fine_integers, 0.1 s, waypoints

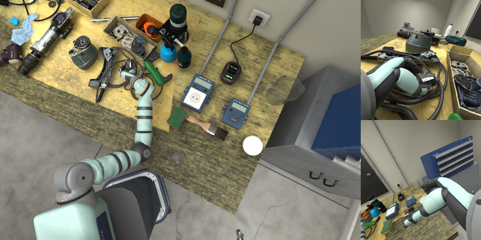R 471 -87 344, -3 93 -37, 100 5 3, 81, tips 13 -10 103, 18 89 104, 3 90 105. L 307 709 24, 23 77 -59, 96 -29 0, 31, tips 15 -17 104, 17 -60 105, 3 -60 105. Camera 417 192 1098, 5 16 -99, 95 -31 0
47118,-8652,34398,-14293,-15322,-10024,8060,1259,-1032,10331,1784,8896,10429,337,8961,10529,30709,70878,2396,-19282,-14313,-9804,3059,1542,-1683,10423,1691,-6012,10495,310,-5991,10453

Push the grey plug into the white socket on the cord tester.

47106,-8678,34408,-14285,-15324,-10041,8060,1258,-1031,10331,1784,8896,10429,337,8960,10529,30427,69824,3704,-19268,-14302,-9791,1698,1827,-5981,8320,1711,-2966,9249,410,-4291,9853
